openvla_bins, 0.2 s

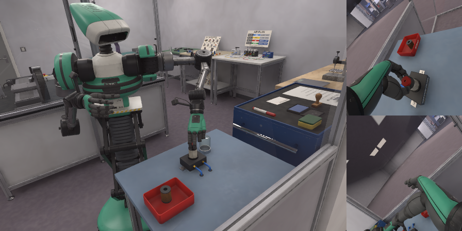R -223 -58 797, 100 -5 2, 4 33 -94, 96, tips 15 -12 123, 21 106 124, 4 106 125, -13 107 122, -28 104 102. L 89 129 939, 7 91 41, 16 -42 90, 21, tips 14 -29 124, 24 -67 126, 6 -63 125, -10 -42 56, -22 -41 51. Base. Camera 611, -7 -91 -41

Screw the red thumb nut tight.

128 128 128 128 128 128 255 128 128 128 128 128 128 128 128 128 128 128 128 128 128 128 128 128 127 131 179 151 15 128 129 128 128 128 128 128 128 128 128 128 128 128 128 128 128 128 128
